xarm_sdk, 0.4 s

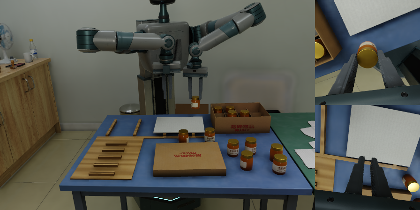R 464 -198 186, -1 0 -100, 48 88 -1, 14. L 377 16 117, 0 0 -100, -69 -72 0, 42. Base. Camera 1588 -747 603, -86 38 -35, 42 91 -5
right.set_servo_cartesian([463.8, -197.5, 186.0, -179.7, -0.2, 151.3])
right.set_gripper_position(92)
left.set_servo_cartesian([377.1, 16.1, 117.1, -179.9, 0.2, -43.7])
left.set_gripper_position(280)
base.move(0.0, 0.0, 0.0)

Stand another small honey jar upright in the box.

right.set_servo_cartesian([463.5, -197.8, 186.3, -179.7, -0.2, 151.3])
left.set_servo_cartesian([424.2, 69.3, 179.0, -180.0, 0.3, -43.8])
left.set_gripper_position(197)
base.move(0.0, 0.1, 0.0)
